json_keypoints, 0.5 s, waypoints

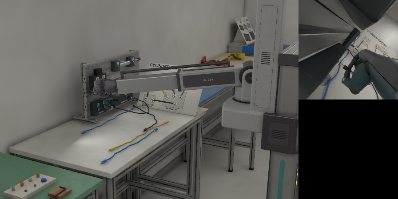R 820 65 75, 5 -25 -97, 5 -97 26, 0, tips 20 37 103, 19 58 104, 7 33 70, -8 29 63, -17 31 56. Base. Camera -485 2124 809, 44 -86 -27, -89 -46 0
{"arm": {"points": [813.5, 95.5, 191.1, 819.5, 74.7, 72.6, 820.5, 55.4, 77.8], "thumb": [19.8, 36.9, 103.3], "index": [18.9, 57.9, 104.0], "middle": [6.9, 32.7, 69.9], "ring": [-8.1, 28.7, 63.0], "little": [-17.1, 31.2, 55.5]}, "base": [0.0, 0.0, 0.000]}

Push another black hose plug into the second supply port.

{"arm": {"points": [819.2, 95.8, 190.6, 825.2, 75.1, 72.1, 826.2, 55.5, 77.3], "thumb": [19.7, 44.8, 98.5], "index": [20.5, 48.7, 98.1], "middle": [6.9, 32.8, 70.0], "ring": [-8.0, 29.2, 61.9], "little": [-16.2, 31.3, 56.3]}}
